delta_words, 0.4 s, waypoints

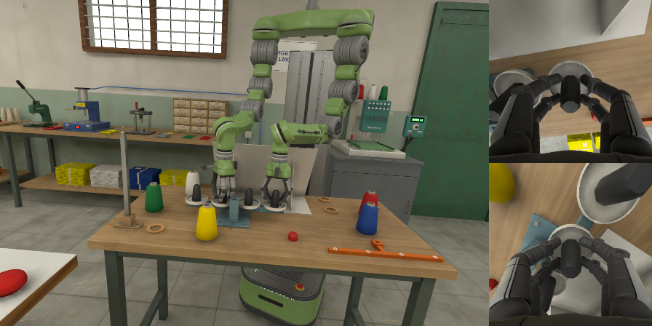R -62 375 922, 0 100 0, -48 0 88, 27, tips 18 -21 147, 18 21 147, -18 21 147, -18 -21 147. L 138 372 912, 0 100 0, 97 1 -24, 27, tips 18 22 147, 18 -21 147, -18 -21 147, -18 21 147. Base. Camera 452, 1 25 97, 100 -6 0

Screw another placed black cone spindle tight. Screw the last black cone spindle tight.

R right 0 tipaway 1 ccw 49 open 1t500499500i500501501m500500500r500500499 L right 0 ccw 50 close 1t500500500i500500500m500500500r500501500 B500500500
